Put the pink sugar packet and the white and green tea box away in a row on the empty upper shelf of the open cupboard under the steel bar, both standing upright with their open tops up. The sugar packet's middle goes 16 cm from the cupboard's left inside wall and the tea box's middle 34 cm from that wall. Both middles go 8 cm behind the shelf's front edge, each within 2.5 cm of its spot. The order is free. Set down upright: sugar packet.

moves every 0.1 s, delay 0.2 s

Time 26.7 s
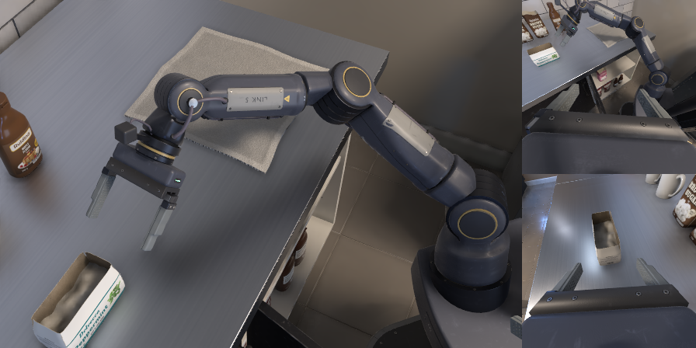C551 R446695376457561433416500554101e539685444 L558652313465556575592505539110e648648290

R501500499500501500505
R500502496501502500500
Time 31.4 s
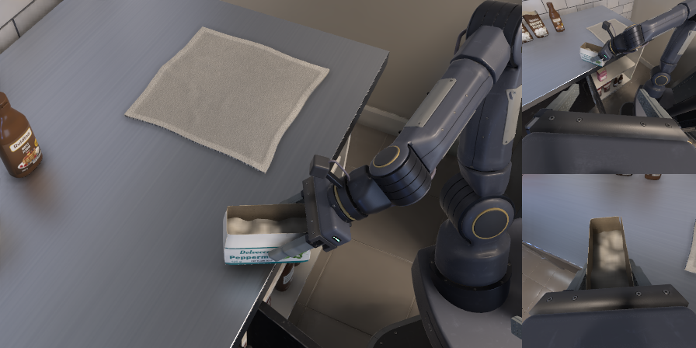C551 R512700380423564500500501600065e604647441 L558652313466556575592504539110e648648290

R554502516500511499500e539507506
R554502517500511499500e539509507
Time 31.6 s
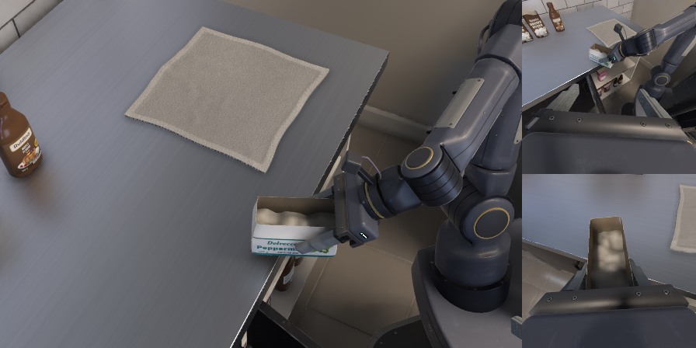C551 R520701382422563504506501600065e609648442 L558652313466556575592504539110e648648290

R549501515501510499500e533510507
R543501513501509499500
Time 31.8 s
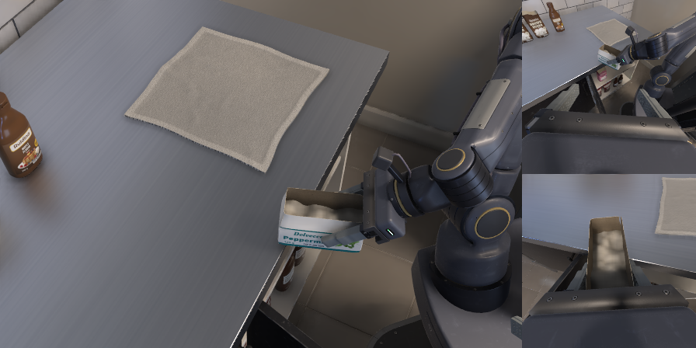C551 R534701387424563512517501599065e622650444 L558652313466556575592504539110e648648290

R533501509500507499500
R521500506500504499500
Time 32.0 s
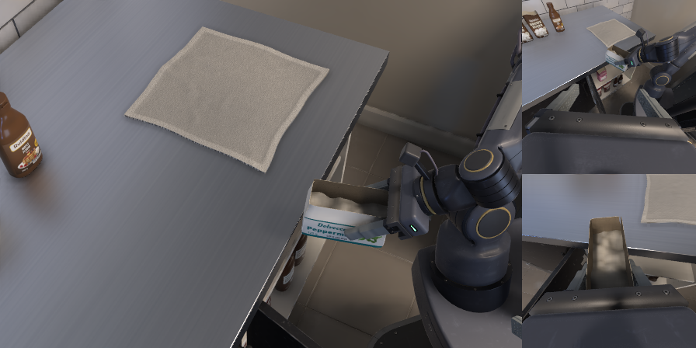C551 R544702390425563518523500597065e628653446 L558652313466556575592505539110e648648290

R512500503500502499500
hold
